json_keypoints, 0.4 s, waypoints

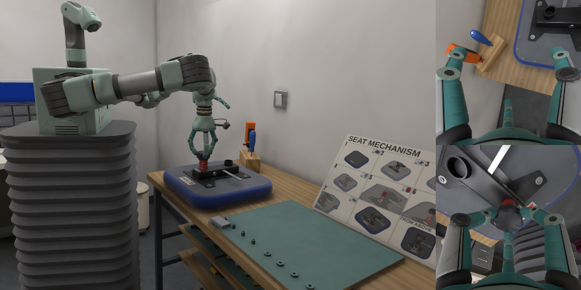R 464 27 160, 0 0 -100, -83 -56 0, 46, tips 0 -31 146, 27 15 146, -27 15 146. L 535 306 266, 50 -31 -81, -51 -86 1, 142, tips 0 82 147, 71 -41 147, -71 -41 147. Base. Camera 338 -1137 479, 15 96 -24, 99 -15 3
{"right": {"points": [463.7, 27.1, 279.8, 491.0, 45.8, 159.8, 436.4, 8.7, 159.8], "thumb": [0.0, -31.2, 146.3], "index": [26.7, 15.4, 146.0], "middle": [-26.9, 15.5, 146.2]}, "left": {"points": [475.2, 342.9, 362.9, 494.5, 236.2, 266.9, 576.4, 376.1, 264.7], "thumb": [0.0, 82.0, 146.6], "index": [71.1, -41.0, 146.5], "middle": [-71.1, -41.0, 146.5]}, "base": [0.0, 0.0, 0.000]}

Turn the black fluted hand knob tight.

{"right": {"points": [463.5, 27.4, 279.7, 486.6, 16.3, 159.7, 440.4, 38.3, 159.7], "thumb": [0.0, -19.6, 142.5], "index": [14.1, 7.8, 141.2], "middle": [-13.0, 7.7, 140.5]}, "left": {"points": [475.4, 342.7, 362.9, 494.7, 236.1, 266.8, 576.6, 376.0, 264.7]}, "base": [-0.2, 0.2, 0.000]}
